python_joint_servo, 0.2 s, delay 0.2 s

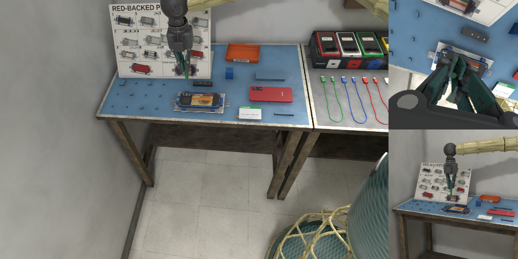R joints 98 26 80 82 98 85 106, 854 -46 976, -1 -1 -100, -78 -63 1, 6. Torso joints 639. Base. Camera 271 425 1585, 46 -37 -81, -72 -69 -9
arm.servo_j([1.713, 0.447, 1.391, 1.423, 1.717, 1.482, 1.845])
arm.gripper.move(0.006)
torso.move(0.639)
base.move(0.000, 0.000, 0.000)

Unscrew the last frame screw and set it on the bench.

arm.servo_j([1.718, 0.396, 1.371, 1.382, 1.730, 1.463, 2.454])
arm.gripper.move(0.000)
